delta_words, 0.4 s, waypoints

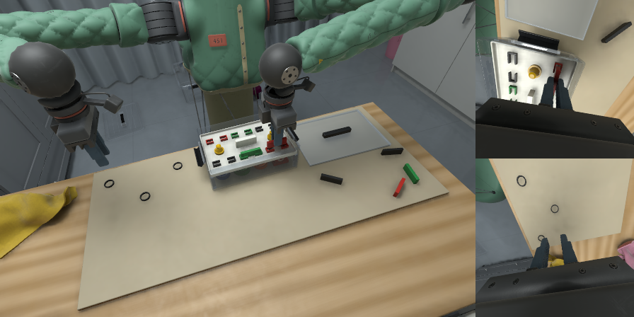R -336 405 392, 0 100 0, 28 0 -96, 24. L 66 484 494, 0 100 0, 27 0 -96, 7. Camera 587, -6 74 67, 100 8 0

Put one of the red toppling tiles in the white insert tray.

R right 0 L down 9 close 7
